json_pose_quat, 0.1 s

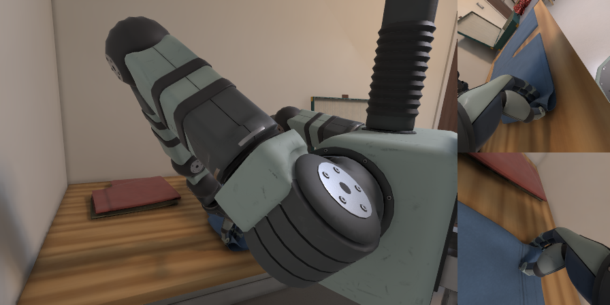R 685 -310 794, 0 0 -100, 94 34 0, 31, tips 12 16 105, 18 60 106, 3 61 105, -10 60 102. L 360 -32 794, 1 0 -100, 0 100 0, 22, tips 13 -23 104, 18 -57 105, 3 -59 105, -10 -59 102. Base. Camera -23 446 1156, 63 -74 -22, -75 -66 5
{"right": {"position": [0.685, -0.310, 0.794], "rotation": [0.002, -0.575, -0.818, -0.001], "gripper": 0.031, "thumb": [0.012, 0.016, 0.105], "index": [0.018, 0.060, 0.106], "middle": [0.003, 0.061, 0.105], "ring": [-0.010, 0.060, 0.102]}, "left": {"position": [0.360, -0.032, 0.794], "rotation": [0.003, 0.002, 1.000, -0.002], "gripper": 0.022, "thumb": [0.013, -0.023, 0.104], "index": [0.018, -0.057, 0.105], "middle": [0.003, -0.059, 0.105], "ring": [-0.010, -0.059, 0.102]}, "base": [0.000, 0.000, 0.000]}

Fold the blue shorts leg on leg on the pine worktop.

{"right": {"position": [0.683, -0.311, 0.791], "gripper": 0.001, "thumb": [0.015, 0.040, 0.098], "index": [0.017, 0.045, 0.102], "middle": [0.003, 0.052, 0.103], "ring": [-0.010, 0.054, 0.102]}, "left": {"position": [0.360, -0.034, 0.792], "rotation": [0.003, 0.002, 1.000, 0.000], "gripper": 0.000, "thumb": [0.015, -0.041, 0.098], "index": [0.017, -0.045, 0.101], "middle": [0.003, -0.052, 0.103], "ring": [-0.010, -0.054, 0.102]}}
